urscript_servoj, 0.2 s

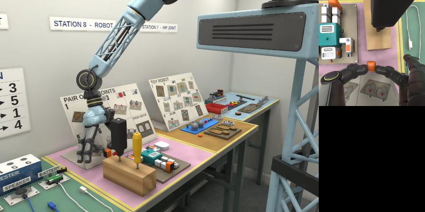R joints -12 82 35 84 135 -49 134, 537 383 72, -32 -11 -94, -33 94 1, 15, tips 0 -22 157, 30 95 176, 0 17 160, -30 96 176. Torso joints 820. Camera -384 599 510, 87 -42 -27, -43 -90 1
servoj([-0.2141, 1.4395, 0.6058, 1.4605, 2.3570, -0.8578, 2.3440])
rq_move(230)
set_thumb([0.000, -0.022, 0.157])
set_index([0.030, 0.095, 0.176])
set_middle([0.000, 0.017, 0.160])
set_ring([-0.030, 0.096, 0.176])
set_torso([0.820])

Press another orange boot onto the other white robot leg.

servoj([-0.1574, 1.4146, 0.6156, 1.4754, 2.3595, -0.9021, 2.2755])
rq_move(254)
set_thumb([0.000, -0.012, 0.153])
set_index([0.030, 0.094, 0.177])
set_middle([0.000, 0.000, 0.151])
set_ring([-0.030, 0.094, 0.176])
